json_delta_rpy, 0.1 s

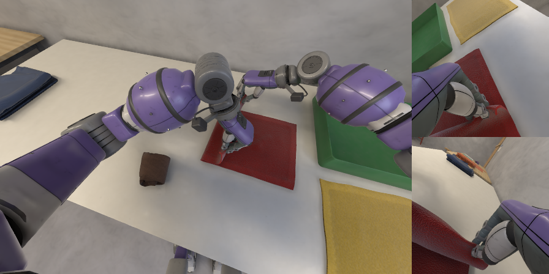R 576 -89 101, 11 28 -96, 34 89 30, 0, tips 15 36 124, 21 51 126, 4 49 126, -13 47 122. L 367 -39 102, 3 24 -97, 14 96 24, 0, tips 15 -39 126, 22 -53 126, 3 -54 127, -13 -47 122. Base. Head 5 58. Camera 160 6 484, 53 5 -85, 9 -100 0

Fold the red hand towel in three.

{"right": {"position": {"x": -2.5, "y": -8.7, "z": -8.0}, "rotation": {"roll": 0.9, "pitch": -0.4, "yaw": 0.0}}, "left": {"position": {"x": -2.2, "y": -9.4, "z": -7.8}, "rotation": {"roll": 1.2, "pitch": -0.1, "yaw": 0.0}}}
